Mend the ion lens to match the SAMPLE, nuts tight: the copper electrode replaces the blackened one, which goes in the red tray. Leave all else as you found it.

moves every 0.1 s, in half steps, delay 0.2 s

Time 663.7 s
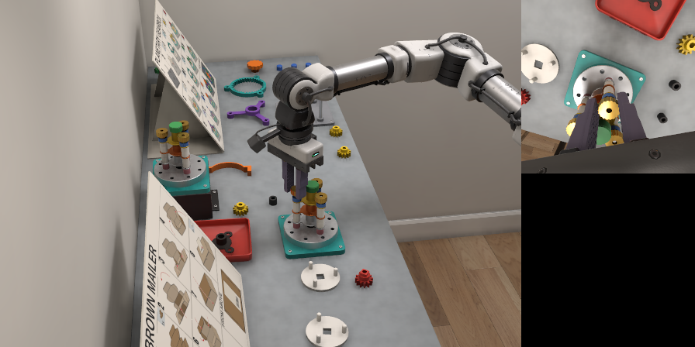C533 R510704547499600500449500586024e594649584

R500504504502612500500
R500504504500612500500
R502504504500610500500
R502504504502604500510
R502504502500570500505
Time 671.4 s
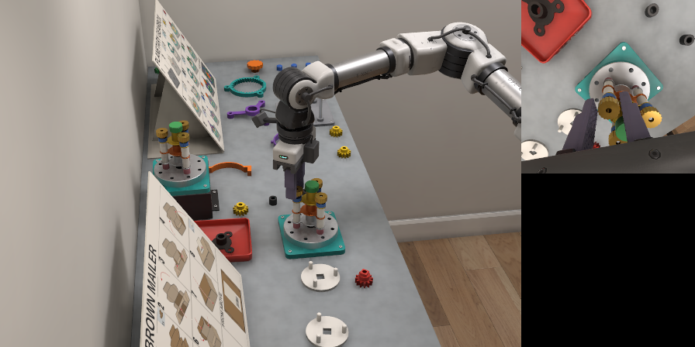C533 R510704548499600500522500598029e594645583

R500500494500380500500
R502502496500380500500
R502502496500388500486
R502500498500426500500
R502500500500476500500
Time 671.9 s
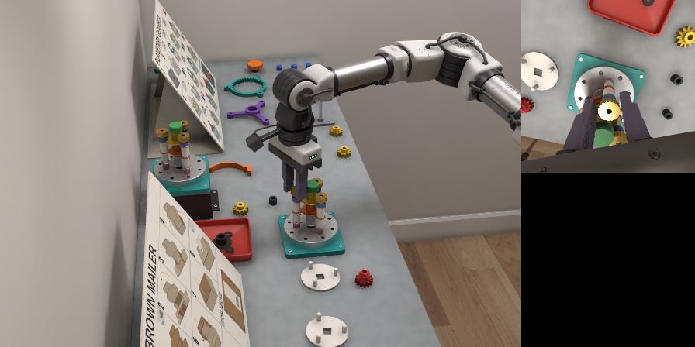C533 R510705547499600500427499569029e594650584

R500500502500540500500
R498500502500588500500
R498500504500614500500
R498500504500620500500e498486496
R498500504500620500500
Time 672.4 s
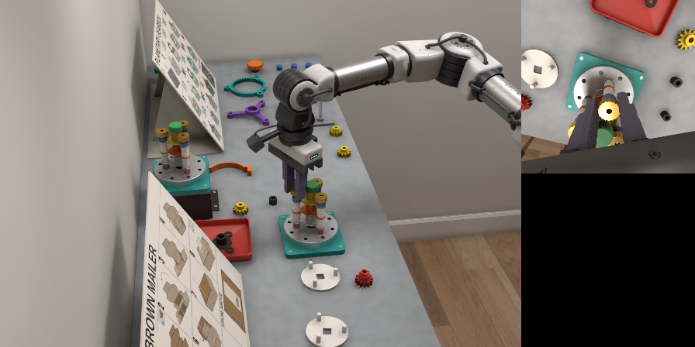C533 R510704547499600500457500590024e594648584

R500500504500618500500
R502500504500618500500
R502500504500612500510
R502500502500574500505
R500500500500524500500
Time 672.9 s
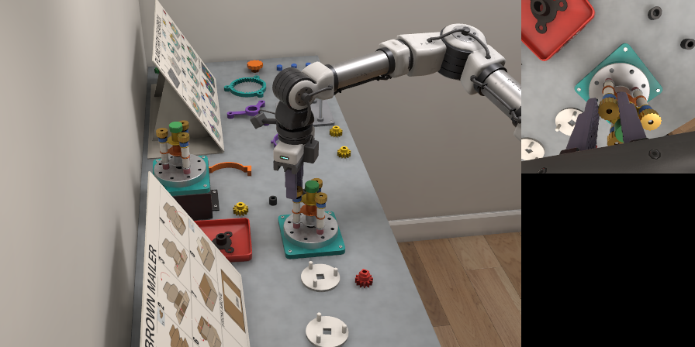C533 R510705548499600500554500584024e595644583

R498500498500460500500
R498500498500412500500
R498500496500386500500
R500500496500380500500
R500500494500380500500
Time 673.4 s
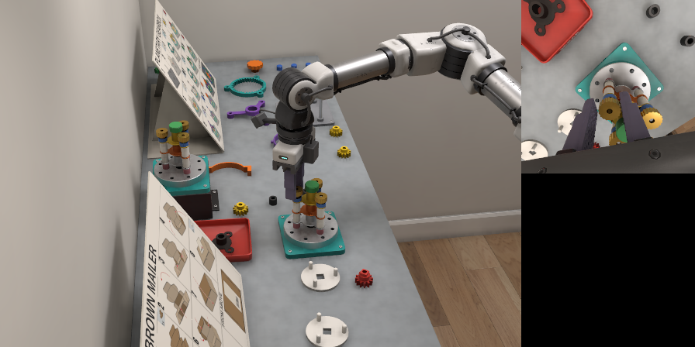C533 R510704548499600500521500598029e594646583

R502500496500380500500
R504500496500380498500
R502500496500388500486
R500500498500426500500
R500500500500478500500
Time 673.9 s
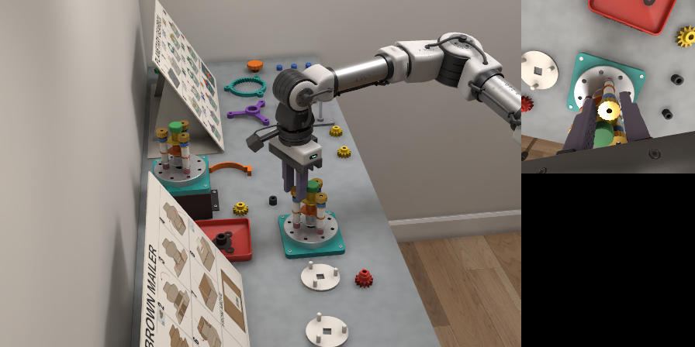C533 R511704547499600500427499568029e593650584

R500500502500542500500
R498500504500590500500
R498500504500614500500
R498500504500618500500e502486498
R500500504500620500500
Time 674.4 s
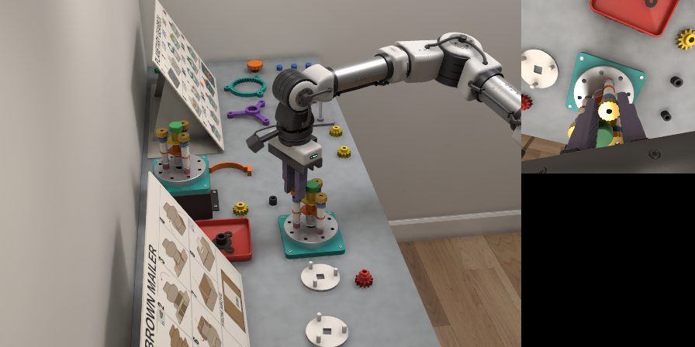C533 R510705547499600500457500590024e594649584

R500500504500620500500
R502500504500620500500
R502500504500612500510
R502500502500574500506
R500500500500524500500
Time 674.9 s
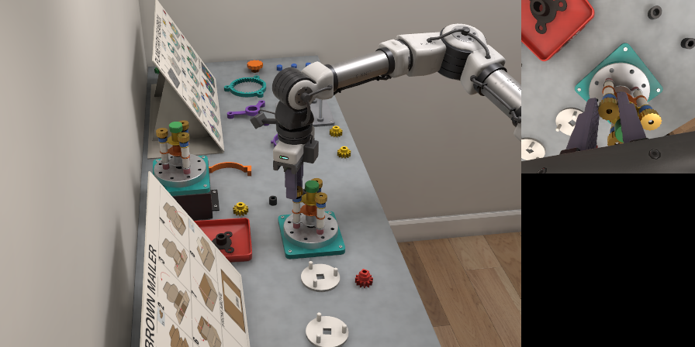C533 R510705548499600500555501584024e595644583

R500500498500458500500
R498500496500410500500
R498500496500386500500
R498500496500380500500
R500500496500380500500
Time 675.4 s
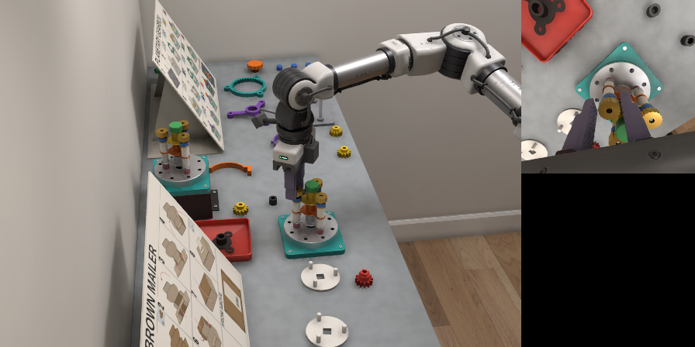C533 R510705548499600500521500598030e594646583

R502500496500380500500
R504500496500380500500
R502500496500388500485
R502500498500428500500
R500500500500478500500
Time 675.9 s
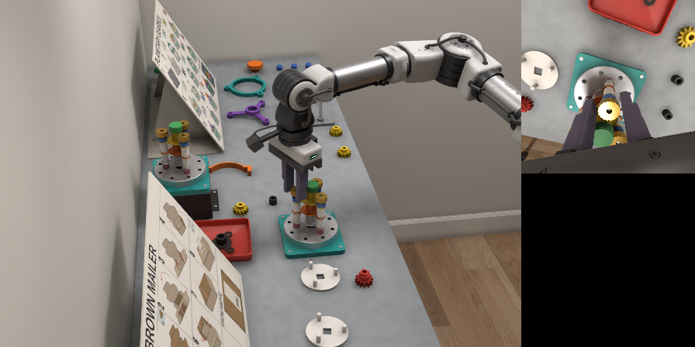C533 R511704547499600500427499568030e593650584

R498500502500540500500
R498500502500588500500
R496500504500614500500e502488498
R498500504500620500500
R498500504502620500500
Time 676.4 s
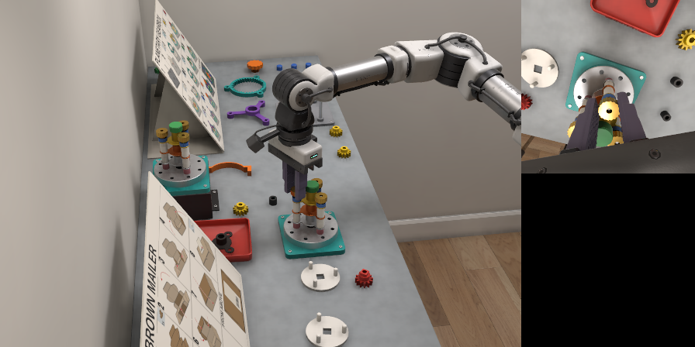C533 R510705547500600500457500590023e593649584

R500500504502620500500
R500500504502620500500
R502500504502612500510
R502500502502574500506
R500500500500524500500
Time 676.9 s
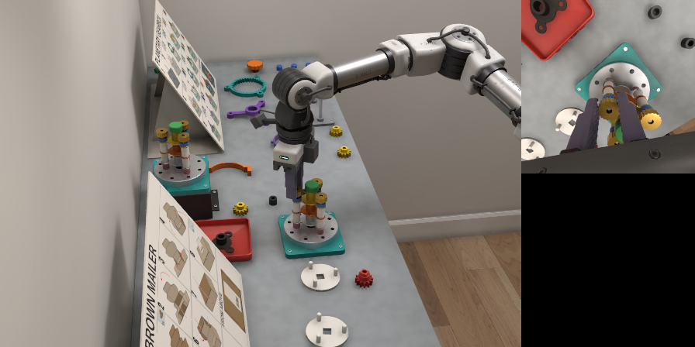C533 R510705548499600500555501584023e595644583

R498500498500460500500
R498500498500410500500
R498500496502384500500
R500500496502380500500
R502500494500380500500
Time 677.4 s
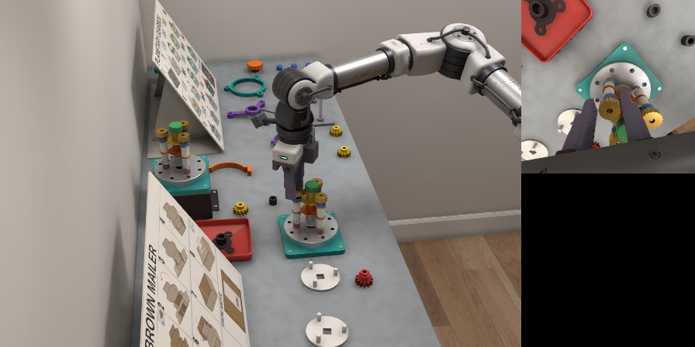C533 R510705548499600500521500598029e594646583

R502500496500380500500
R502500496500380500500
R502500496500388500485
R502500498500428500500
R502502500500478498500
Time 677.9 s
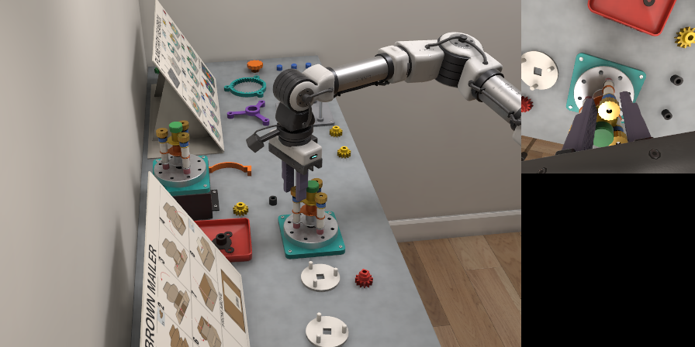C533 R510704547499600500427499568029e594650584

R498502502500542498500
R498502504500590500500e498496498
R498502504500614500500
R498502504500618500500
R500502506500620500500
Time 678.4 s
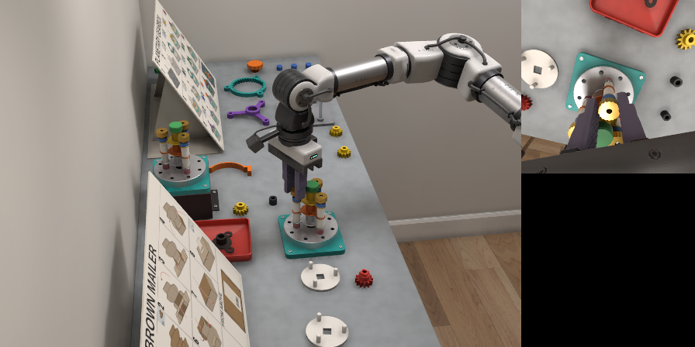C533 R510704547499600500457499590023e593650584

R500502506500620500500
R502502504500620500500
R502502504500612500510
R502502502500574500506
hold
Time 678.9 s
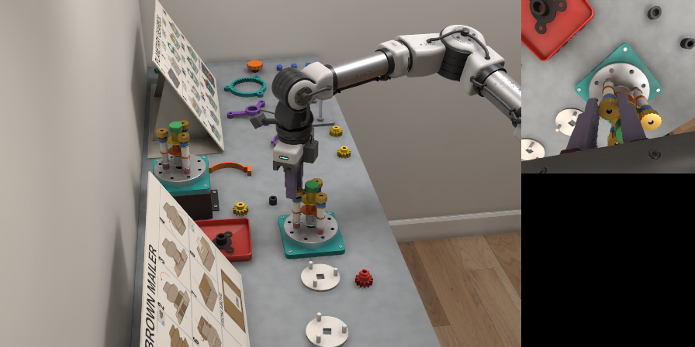C533 R510705548499600500555500584023e594644583

R500500500500506500500
R500498500
hold
hold
hold
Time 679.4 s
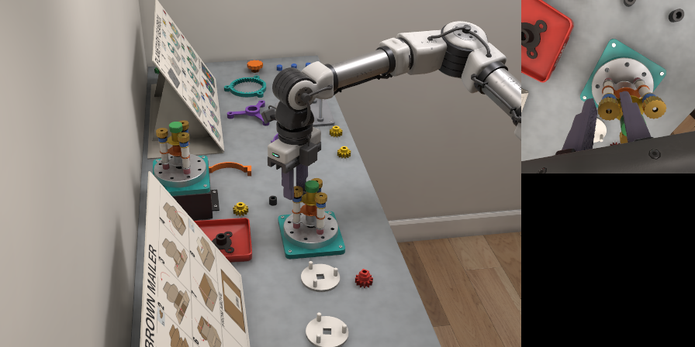C533 R511705548500600500566500575029e595644583

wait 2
R498500498500452500500
R498500496500406500500
R498500496500382500500
R500500496500382500500
R500500494500380500500
R502500496500380500500
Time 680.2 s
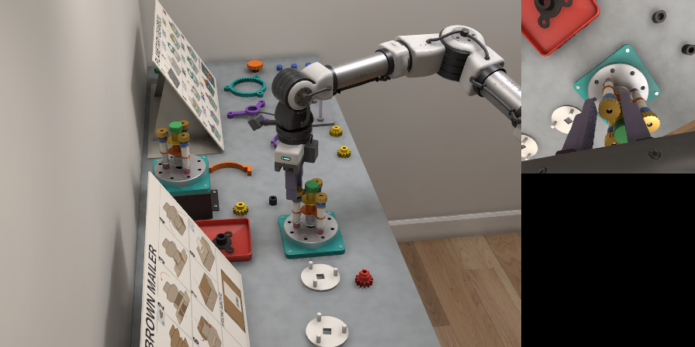C533 R510705548500600500510500599029e594647584

R502502496500380500500
R502500498500388500485
R502500498500426500500
R502500498500478500500
R500500500500542500500
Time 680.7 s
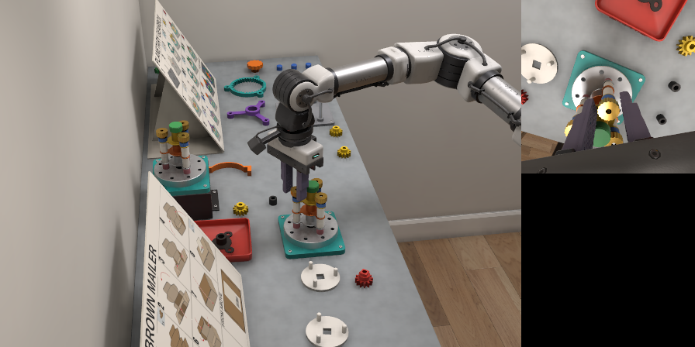C533 R511705547499600500422499562029e593651584

R498500502500590500500
R498500504500614500500
R498500504500618500500
R500500504500618500500e502488498
R500500504500620500500
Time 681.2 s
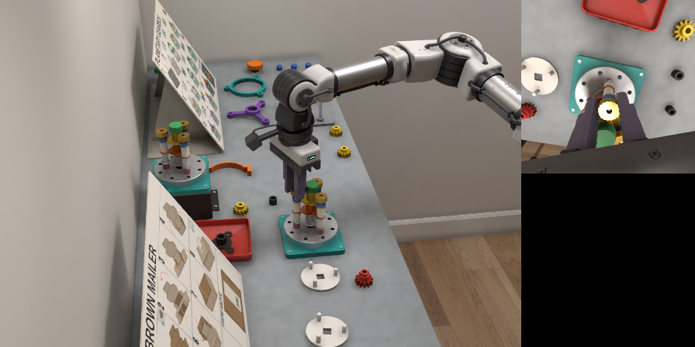C533 R510705547499600501466499594023e594648584

R502500504500620500500
R502500504500612502510
R502500502500574502506
R500500500500524500500
R498500498500460500500
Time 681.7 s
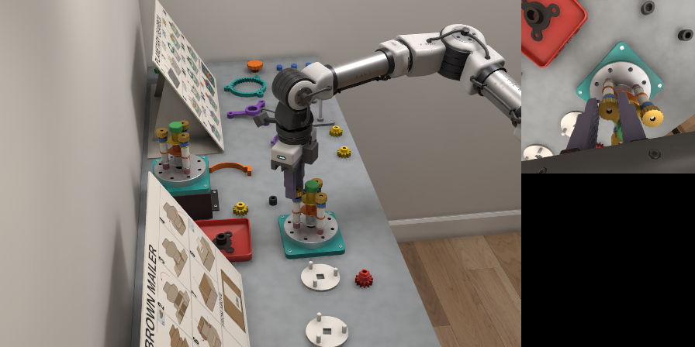C533 R510705548499600500561500579026e595644583

R498500496500410500500
R500500496500384500500
R500500496500380500500
R500500496500380500500
R500500496500380500500
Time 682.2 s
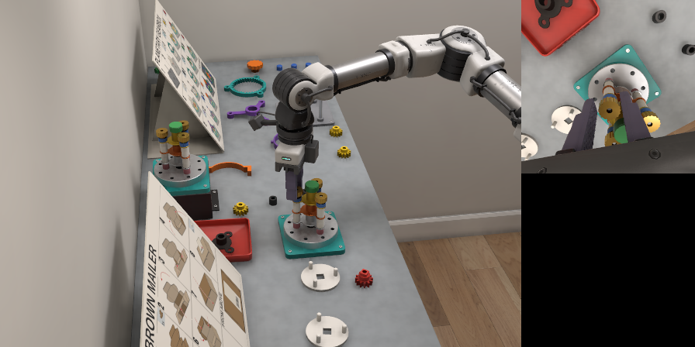C533 R510705548499600500510500599029e594648584

R502500496500380500500
R502500496500388500485
R502500498500428500500
R500500498500478500500
R498500502500542500500
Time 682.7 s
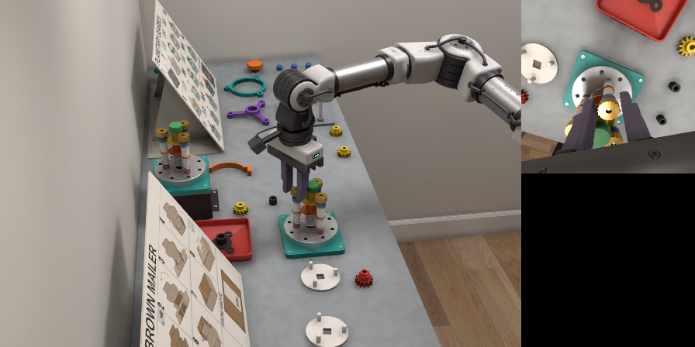C533 R511705547499600500422499562029e593652584

R498500502500588500500
R498500504500614500500
R498500504500620500500
R500500504500620500500e502486498
R500500504500618500500
